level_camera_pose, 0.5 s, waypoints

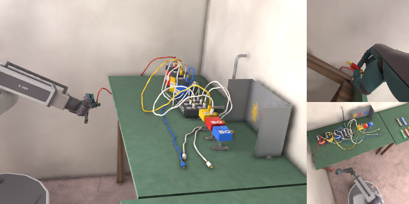R -289 807 1914, 66 20 72, -74 0 68, 0, tips 19 37 104, 19 57 104, 7 32 70, -8 29 64, -17 31 57. Base. Camera 1518, 2 38 93, 100 -5 0
R428702729566520572426500568000t500500500i500500500m500500500r500500500l500500500 B500500500

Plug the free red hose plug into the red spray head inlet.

R428697729t501511491i501492496r500500499l501500501
